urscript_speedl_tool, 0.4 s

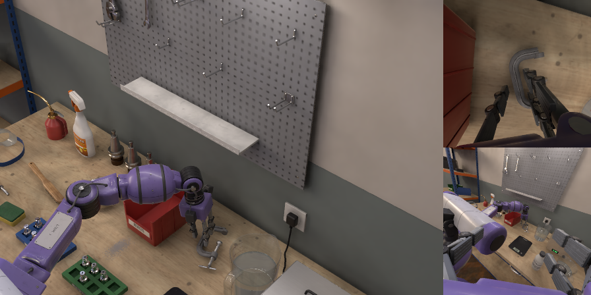R -333 1114 718, 18 25 95, 98 2 -19, 128. L -59 1543 1451, 12 99 0, 94 -11 -32, 38. Camera 1585, 0 63 78, 100 -1 0

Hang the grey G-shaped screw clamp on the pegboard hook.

speedl(in_tool([0.000, 0.000, 0.000, 0.00, 0.00, 0.00]), a=5) # right
rq_move(0) # right
speedl(in_tool([-0.003, -0.003, 0.050, -0.01, 0.00, 0.00]), a=5) # left
rq_move(179) # left
